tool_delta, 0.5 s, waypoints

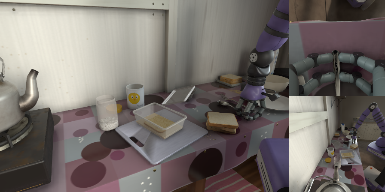R 415 377 641, 0 100 0, -91 0 -41, 7, tips 18 -13 130, 18 11 130, -18 11 130, -18 -11 130. Camera 374, -1 38 92, 100 3 0

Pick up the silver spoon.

R500500470500500500493t500502499i500495497m500497499r500505498
